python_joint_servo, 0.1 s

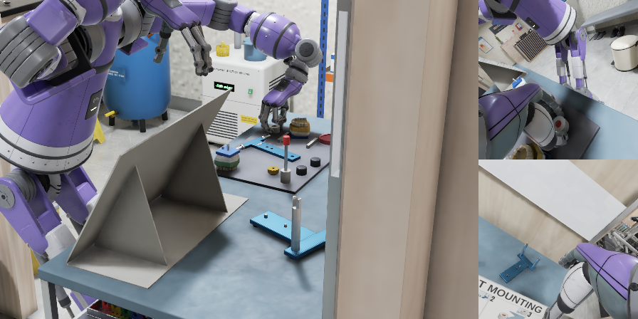R joints 143 64 -71 130 -89 107 -105, 390 -222 378, 0 0 -100, 98 -21 0, 96, tips 15 -12 123, 21 106 124, 4 106 125, -13 107 122. L joints 89 74 -82 83 119 -88 -118, 373 388 23, 0 0 -100, 51 86 0, 24, tips 15 -28 124, 24 -67 125, 6 -67 125, -10 -40 65. Torso joints 434. Base. Camera 1013 -1513 798, -34 85 -40, 93 36 0
right.servo_j([2.502, 1.113, -1.239, 2.264, -1.550, 1.876, -1.839])
right.gripper.move(0.096)
right.move_thumb(0.015, -0.012, 0.123)
right.move_index(0.021, 0.106, 0.124)
right.move_middle(0.004, 0.106, 0.125)
right.move_ring(-0.013, 0.107, 0.122)
left.servo_j([1.559, 1.299, -1.439, 1.453, 2.079, -1.527, -2.056])
left.gripper.move(0.024)
left.move_thumb(0.015, -0.028, 0.124)
left.move_index(0.024, -0.067, 0.125)
left.move_middle(0.006, -0.067, 0.125)
left.move_ring(-0.010, -0.040, 0.065)
torso.move(0.434)
base.move(0.000, 0.000, 0.000)

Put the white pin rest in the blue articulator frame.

left.gripper.move(0.008)
left.move_thumb(0.017, -0.053, 0.115)
left.move_index(0.022, -0.054, 0.121)
left.move_middle(0.006, -0.054, 0.120)
left.move_ring(-0.010, -0.040, 0.062)
